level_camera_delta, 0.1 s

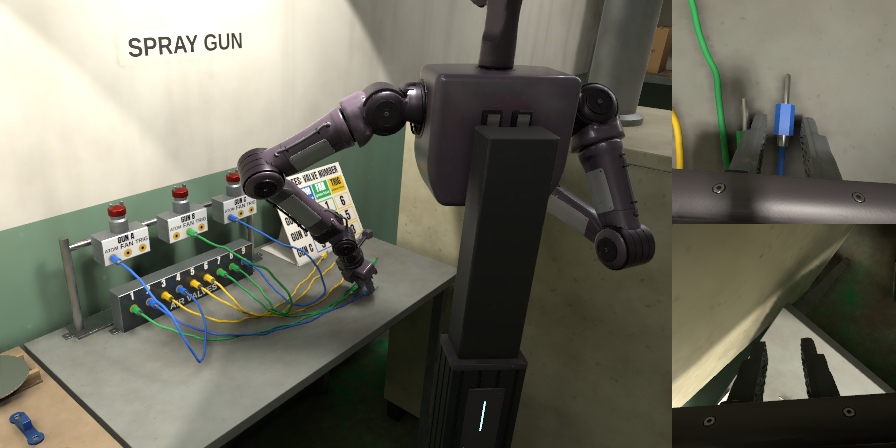R 484 631 1497, -9 89 44, -5 44 -90, 28. L 113 817 1433, 36 86 36, 71 0 -70, 28. Base. Camera 846, 1 40 92, 100 -3 0

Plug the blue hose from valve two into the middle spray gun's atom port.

R500500500500500500500 L504511505500500501500 B500500500
